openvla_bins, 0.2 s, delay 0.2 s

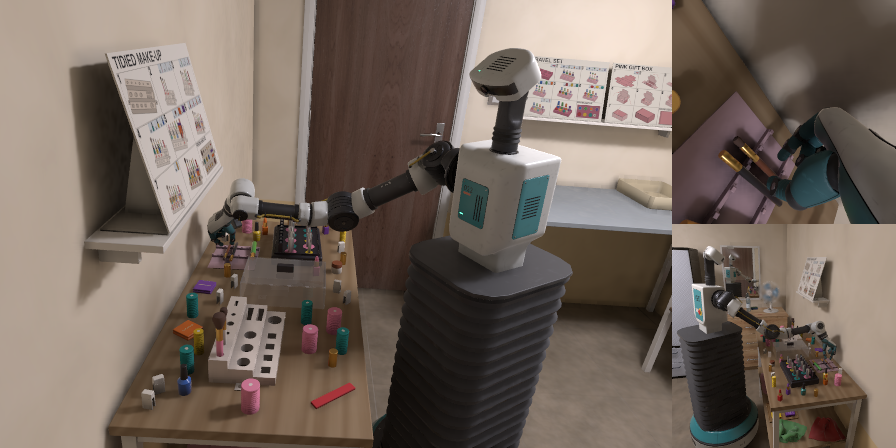R -367 61 1572, 11 67 74, -99 14 2, 10, tips 15 29 125, 15 65 126, 6 43 74, -10 41 66, -21 39 60. Base. Camera 751, 8 -92 -39

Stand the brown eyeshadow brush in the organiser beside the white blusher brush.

128 128 128 128 128 128 26 128 128 128 128 128 128 128 128 128 128 128 128 128 128 128 128 128 128
